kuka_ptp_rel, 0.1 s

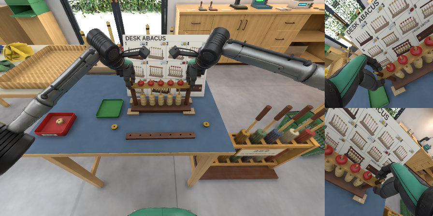R joints 94 42 -82 99 55 -75 60, 601 -119 148, -1 0 -100, 100 0 -1, 23, tips 15 27 125, 23 66 125, 6 66 125, -10 43 56, -22 42 51. L joints 65 33 -45 100 36 -90 43, 599 138 147, -1 0 -100, -100 0 1, 23, tips 15 -27 124, 24 -65 126, 6 -65 125, -10 -43 56, -22 -42 51. Torso joints 207. Base. Camera 159 0 474, 67 0 -74, 0 -100 0

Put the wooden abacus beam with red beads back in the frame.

R: PTP_REL {A1 -0.22, A2 0.01, A3 -0.07, A4 -0.07, A5 -0.20, A6 0.21, A7 0.02}
R: GRIP(8.7)
L: PTP_REL {A1 -0.32, A2 0.11, A3 -0.06, A4 0.12, A5 -0.15, A6 0.25, A7 0.08}
L: GRIP(8.4)
